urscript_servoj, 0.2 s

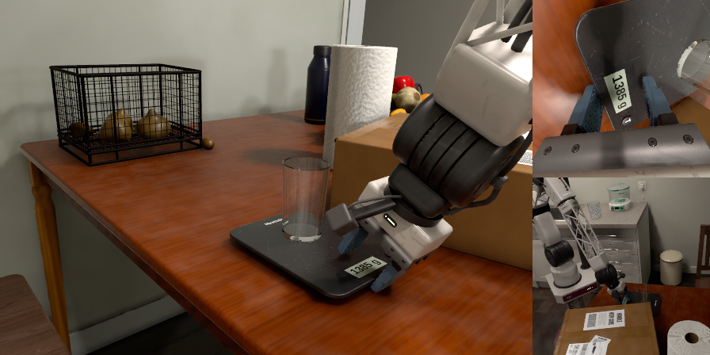R joints -16 -23 63 109 61 14 3, 549 196 780, 32 32 -89, 63 63 45, 52. Camera 47 300 1052, 95 6 -32, 7 -100 4
servoj([-0.2828, -0.3928, 1.1029, 1.8957, 1.0701, 0.2478, 0.0573])
rq_move(113)

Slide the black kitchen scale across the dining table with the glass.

servoj([-0.3056, -0.3459, 1.0840, 1.8643, 1.0673, 0.2393, 0.0808])
rq_move(117)
